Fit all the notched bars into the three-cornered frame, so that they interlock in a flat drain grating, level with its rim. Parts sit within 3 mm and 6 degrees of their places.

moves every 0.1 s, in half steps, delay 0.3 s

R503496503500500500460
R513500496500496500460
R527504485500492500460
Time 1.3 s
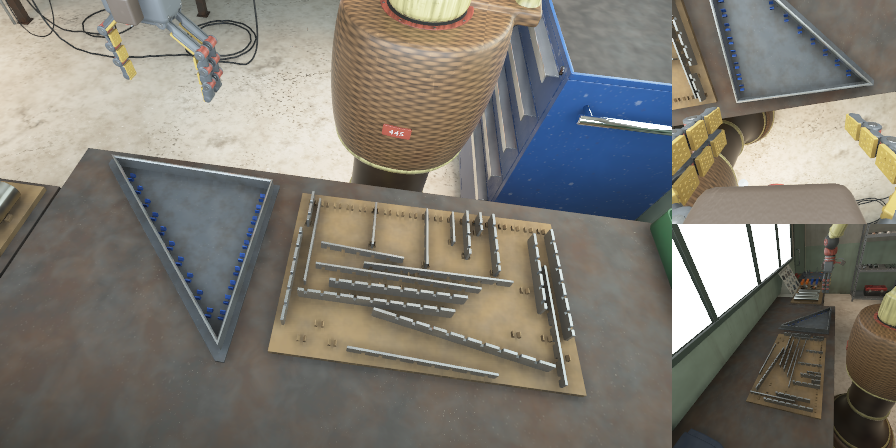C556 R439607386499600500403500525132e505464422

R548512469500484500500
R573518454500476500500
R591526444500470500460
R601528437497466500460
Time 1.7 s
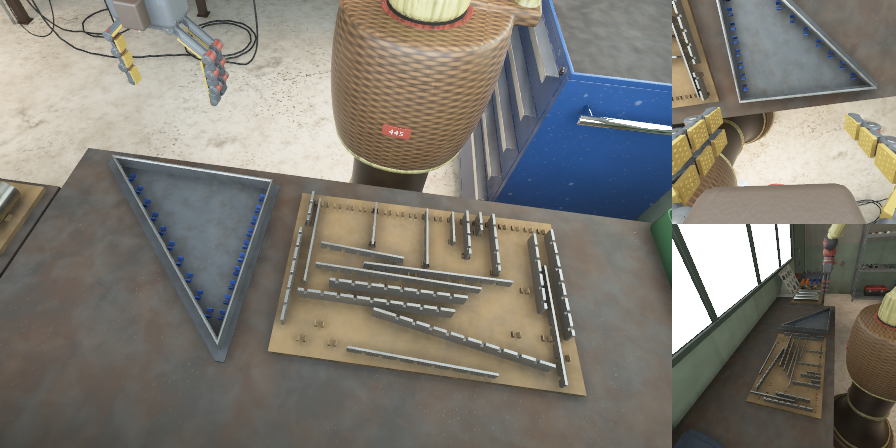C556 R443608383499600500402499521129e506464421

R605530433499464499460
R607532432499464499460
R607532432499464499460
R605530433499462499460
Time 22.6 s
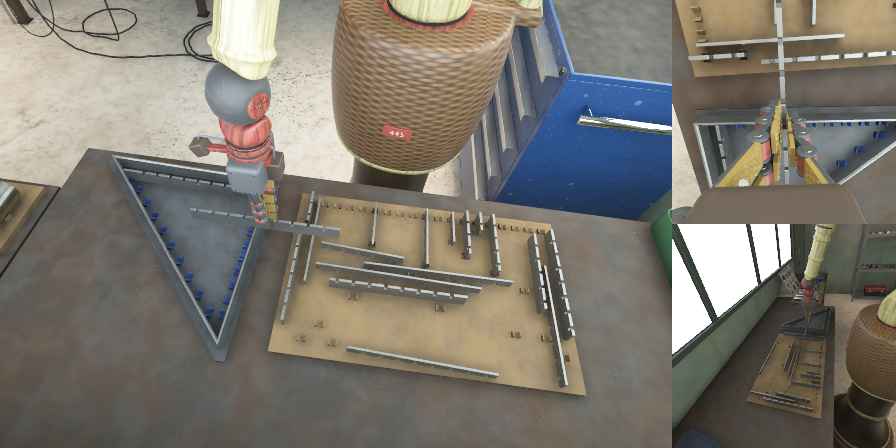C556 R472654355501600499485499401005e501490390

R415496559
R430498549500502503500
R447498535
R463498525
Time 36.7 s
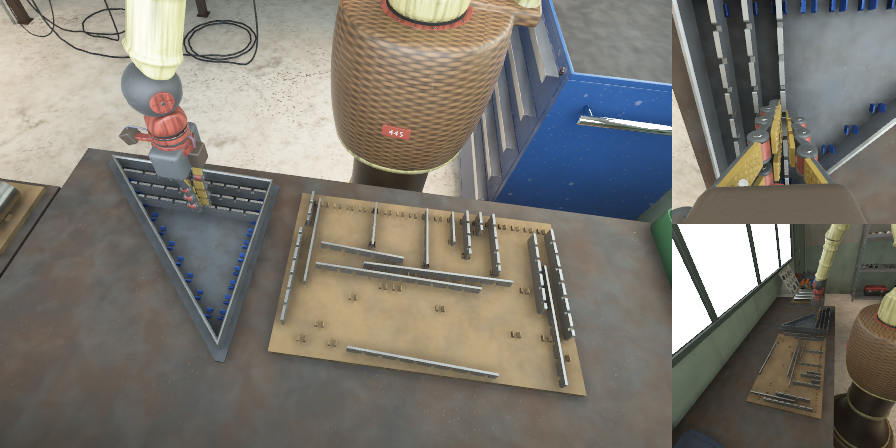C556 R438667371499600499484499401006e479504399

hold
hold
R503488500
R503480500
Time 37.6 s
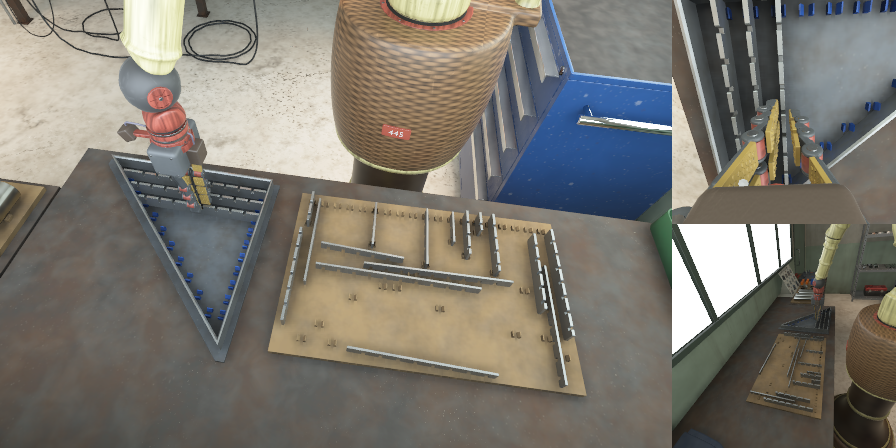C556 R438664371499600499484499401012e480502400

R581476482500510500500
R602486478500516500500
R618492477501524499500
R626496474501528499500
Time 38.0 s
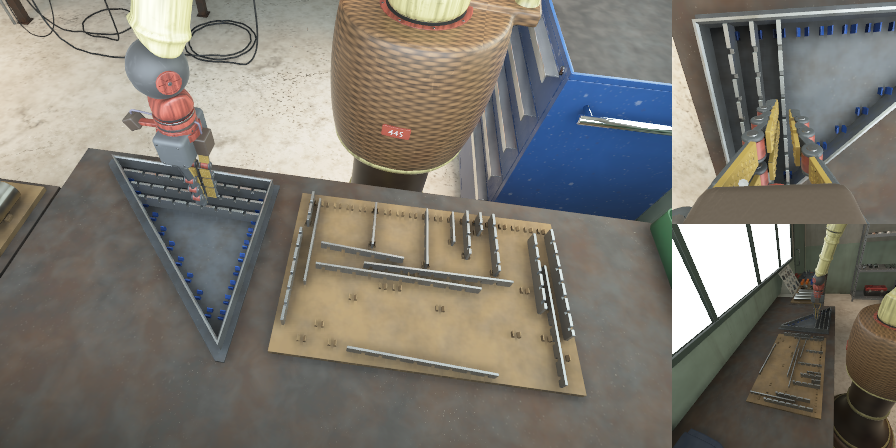C556 R445657370498600499482499402012e486495400

R628496473499530499500
R626496474499532499500
R626496474499534499500
R626498474499536499500
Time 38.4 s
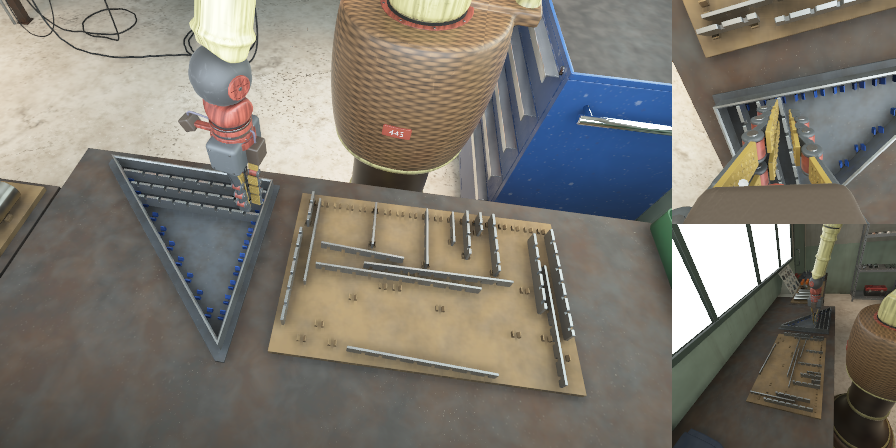C556 R469655364498600500466500406012e499490394

R626498474499538499500
R626498474500540497500
R626498471500540497500
R628498473499540499500
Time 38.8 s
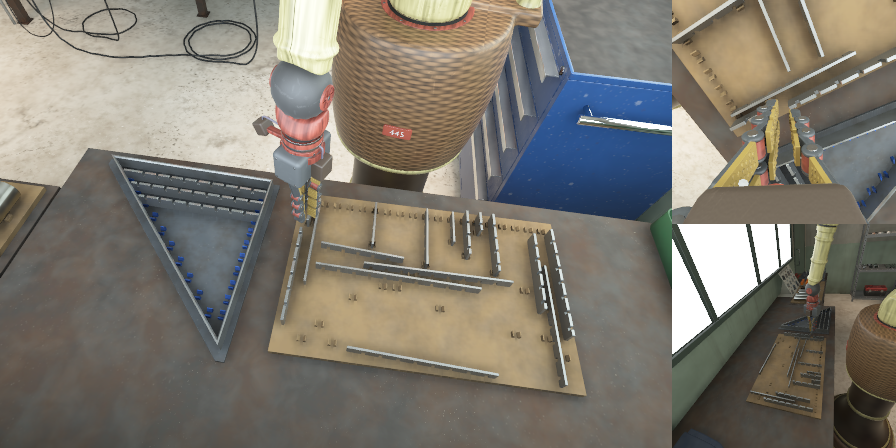C556 R496655359498600500444499417012e515487387

R625498473499540499500
R625498473499540496500
R625498473499540496500
R625498473499538499500
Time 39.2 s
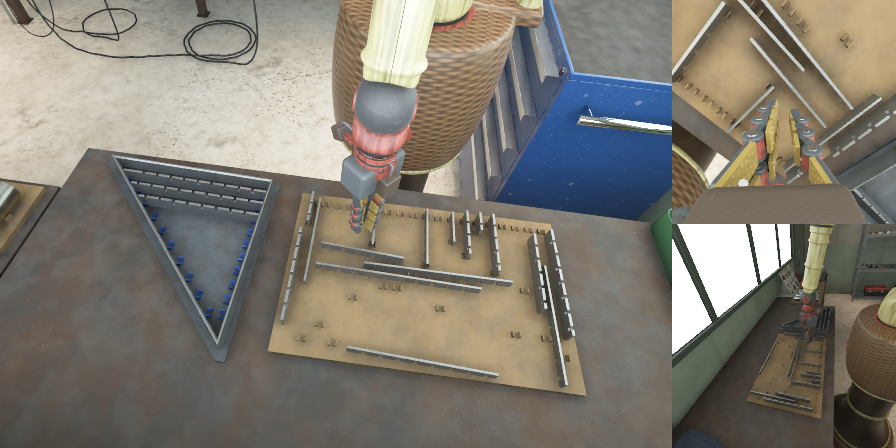C556 R524655353498600500422498437012e533486382

R623498471499538499500
R623498471499538496500
R623496471499536496500
R625496473500534497500
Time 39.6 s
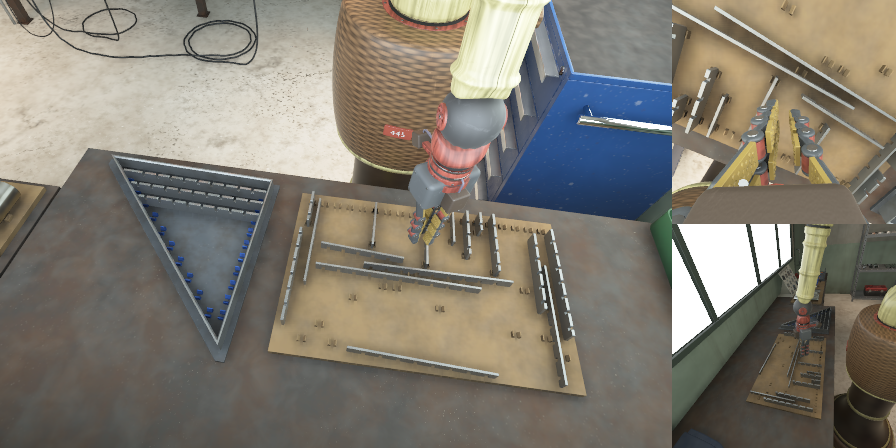C556 R551655347498600500407498463012e552487379

R626498471500532497500
R625498470499530496500
R620498471499526496500
R608500476500522497500
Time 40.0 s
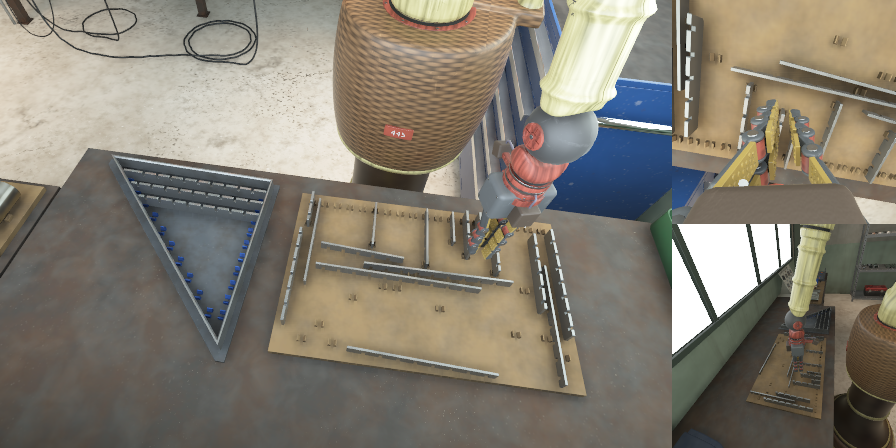C556 R579655341498600500401498488012e570488378

R591504478500518497500
R568508484
R548510489
R526512495
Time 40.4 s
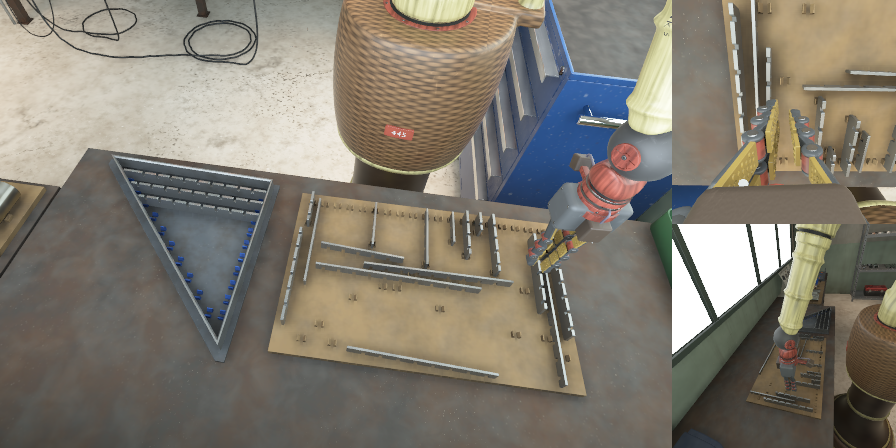C556 R604656336499600500400499508012e585492378

R510514499
hold
R499500501499500499500
hold
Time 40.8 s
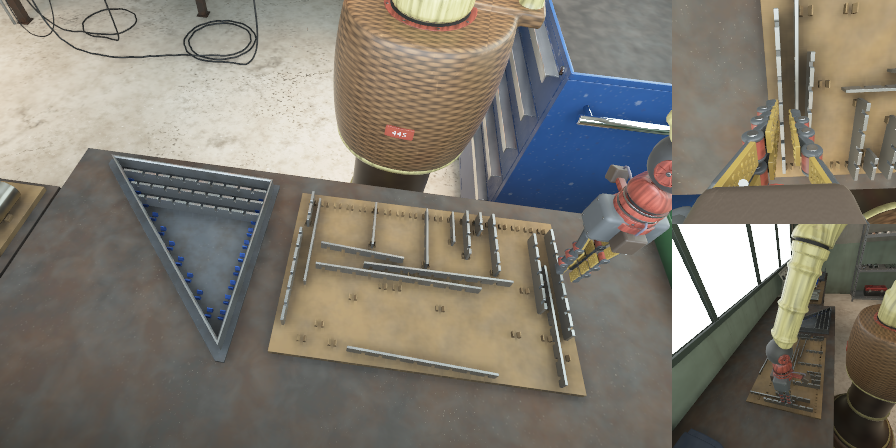C556 R616659333499600501401499512012e592497377

hold
hold
hold
R497496503
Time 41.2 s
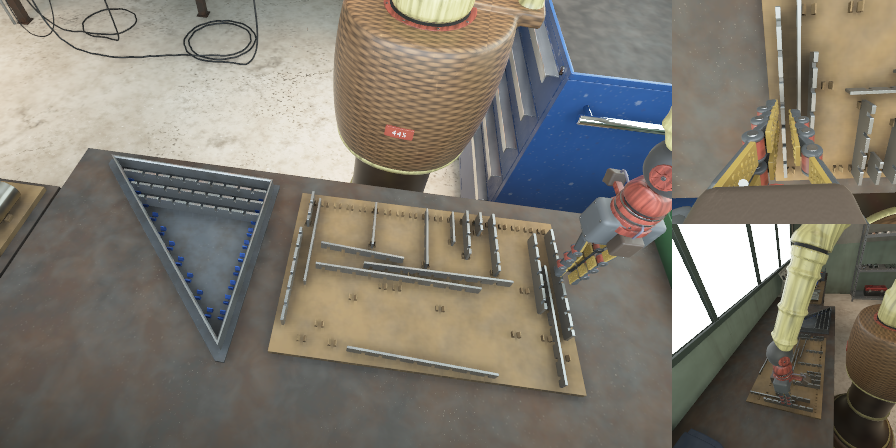C556 R616660333500600500401500512012e592498376

R494496503
hold
hold
hold
R503500497
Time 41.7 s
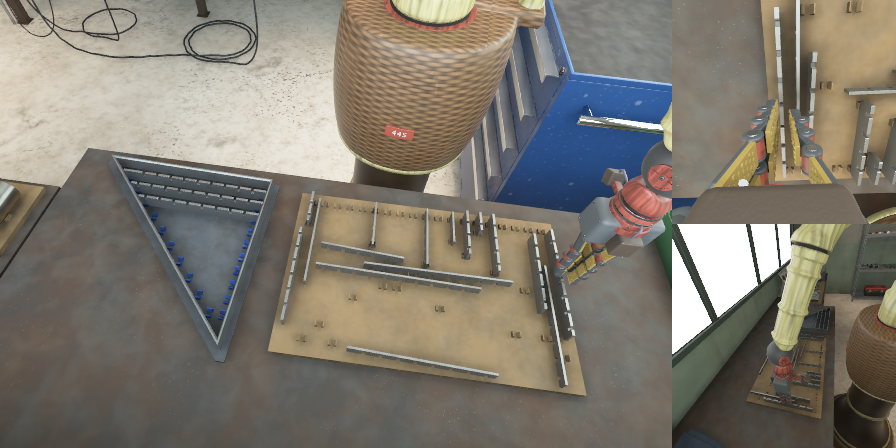C556 R616660333500600500401500512012e592498376

R506504494499500499500
R504506496
R500506503
R499508504
R497510503
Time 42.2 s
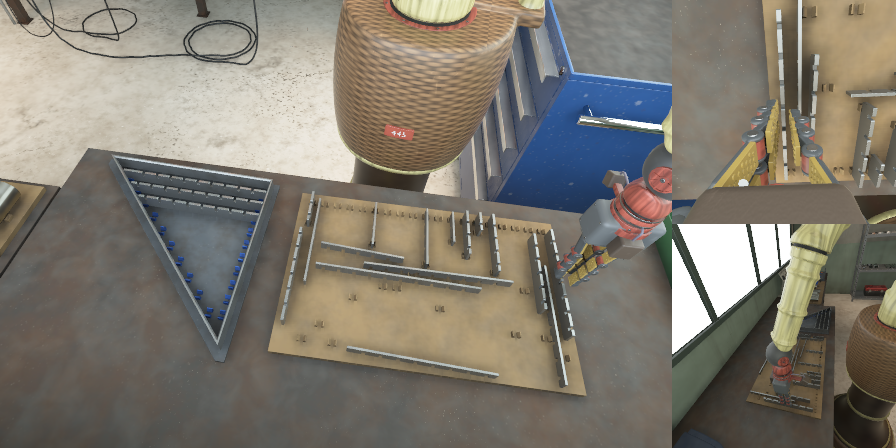C556 R617661332500600500401501512012e592499375

R499508501
R499504501
hold
hold
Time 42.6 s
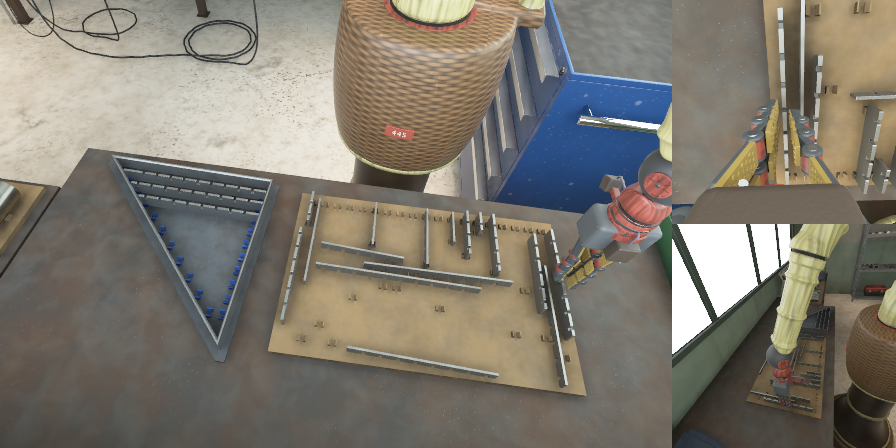C556 R617663332501600500401501512012e593501374

R499496501499500501488
hold
R500496503
hold
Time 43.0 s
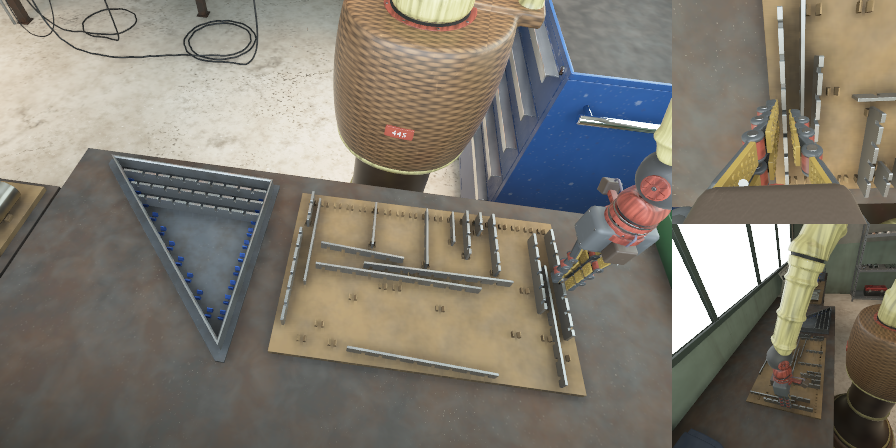C556 R617664332501600500401501512012e593501374

hold
hold
hold
hold
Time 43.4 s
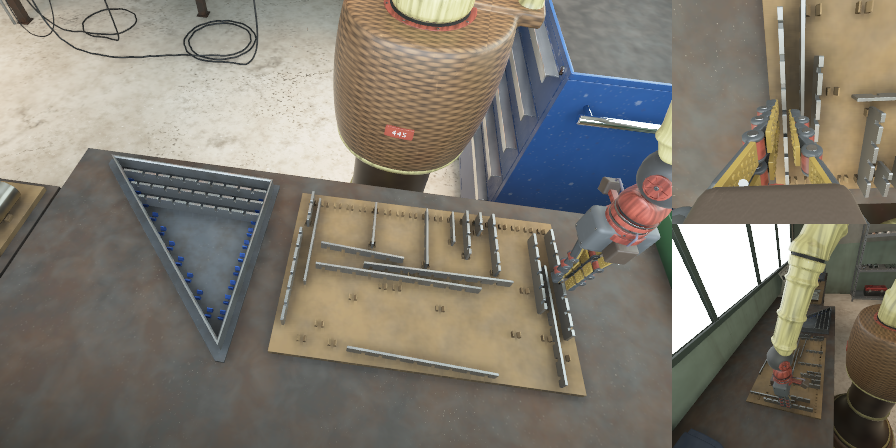C556 R617664332500600499401500512010e593501374

hold
hold
hold
hold
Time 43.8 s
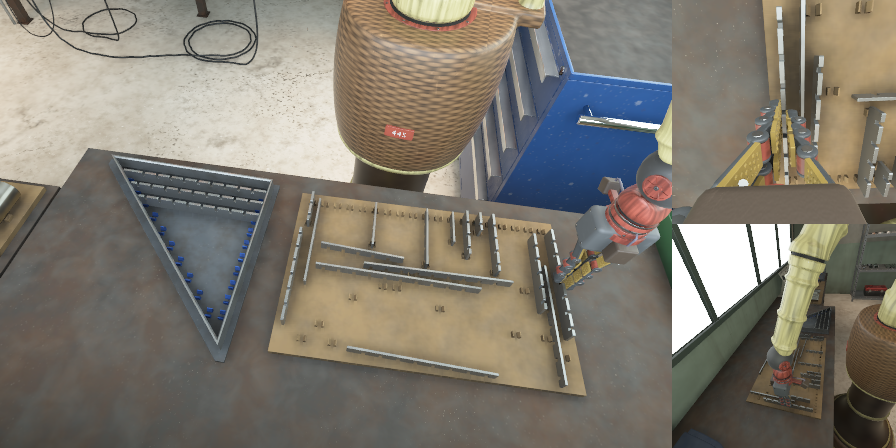C556 R617664332500600499401500512005e593501374

R499482501
R499468501
R499456501
R496454504
R482456507
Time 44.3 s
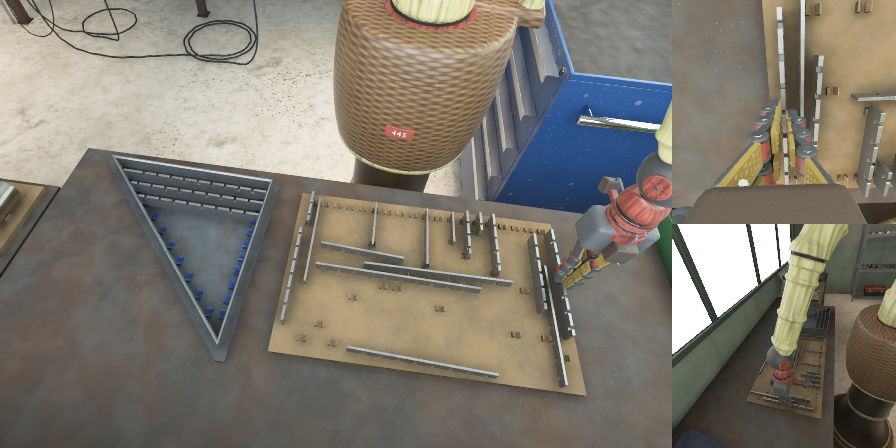C556 R617664332500600499401500512005e593501375

R460464508501502499500
R433476515501508499500
R409482519500516500500
R388488523499522501500
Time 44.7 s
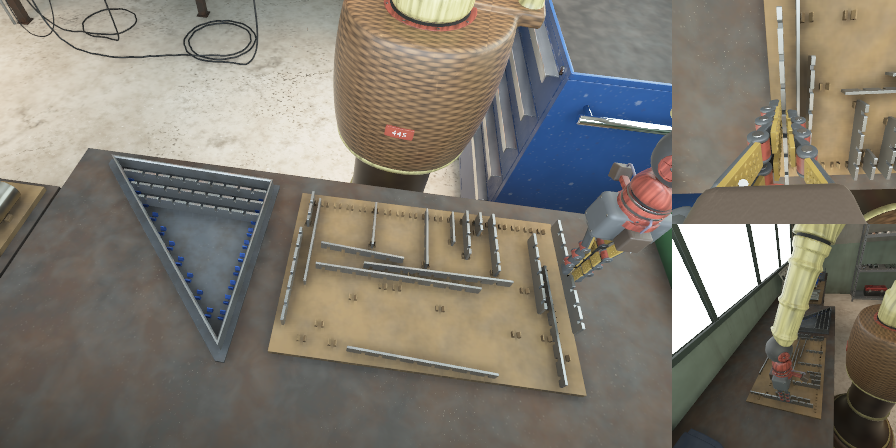C556 R615655332500600499401500512005e590494378

R375492527499528501500
R370496530501532501500
R368496528501536501500
R368496528501538501500
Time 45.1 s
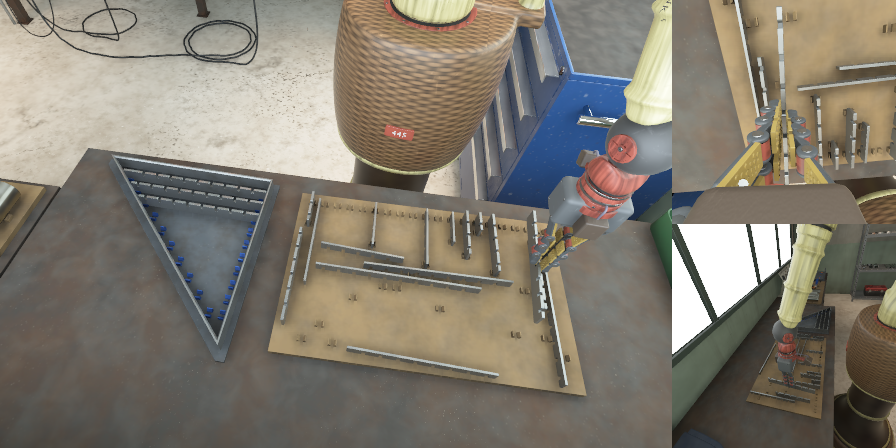C556 R597652335501600499403501523005e579488379

R368496528500540503500
R368494526500540503500
R368496528500542503500
R367496527500544503500
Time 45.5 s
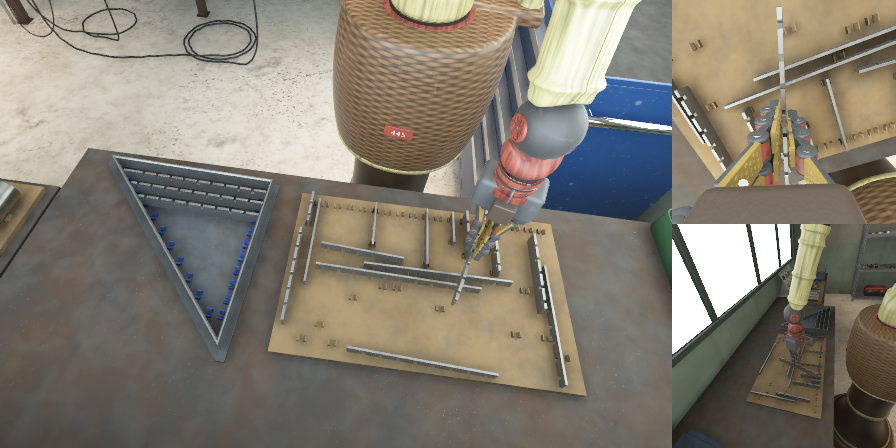C556 R568652341502600499412502547005e561485380

R367496527501544501500
R367496527501544501500
R367496527500546503500
R368496526500544503500
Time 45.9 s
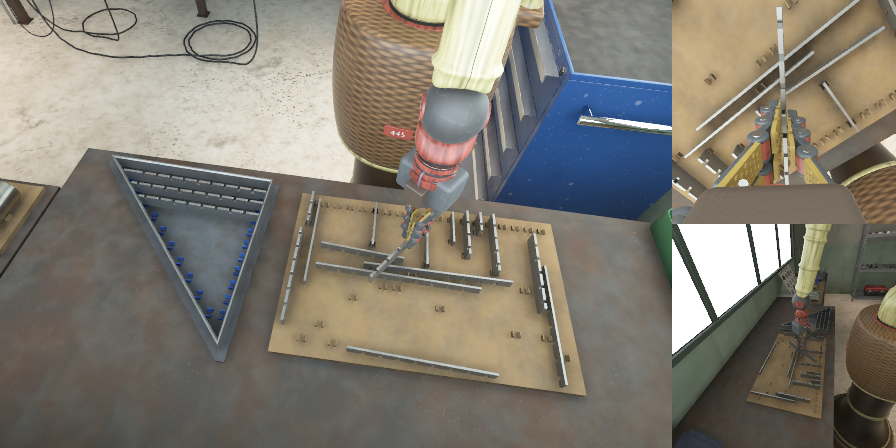C556 R539652346501600499430502572005e543484382

R368496526501544501500
R367498527503542503500
R365498526501540504500
R367496524500540503500
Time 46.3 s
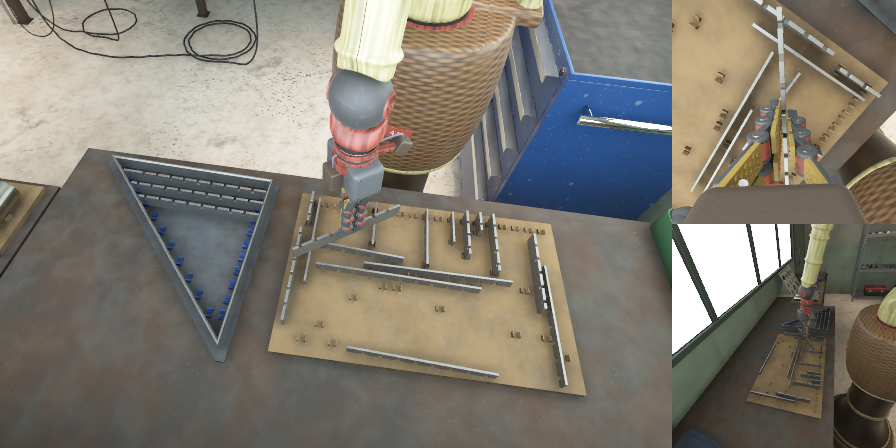C556 R511652351501600499458502591005e524484386

R367496524500538503500
R365496526501534501500
R370496524503532503500
R381498522501526504500
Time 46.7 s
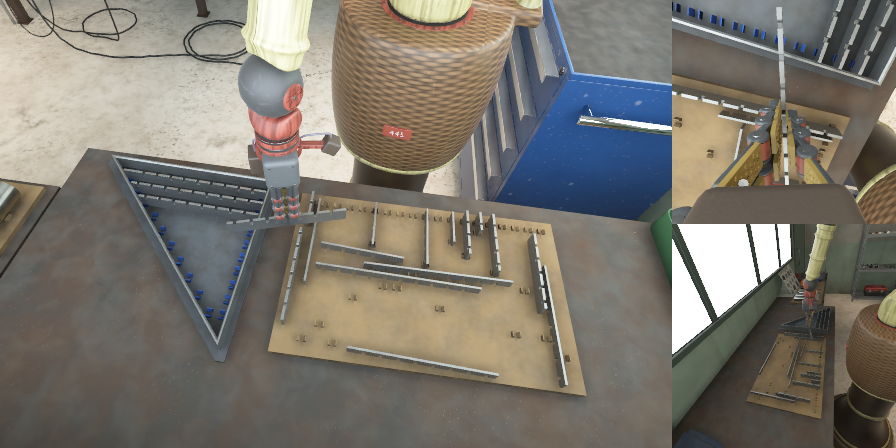C556 R482652356501600499487501599005e507487391

R399502517500520503500
R425504515500512503500
R448508509
R470512504
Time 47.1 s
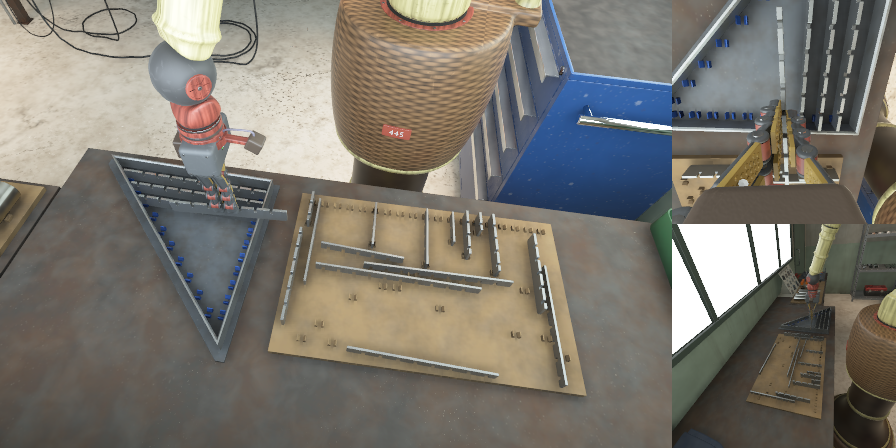C556 R454652361501600500511500599005e493492396

R486512503
R499506501
R500498500
hold
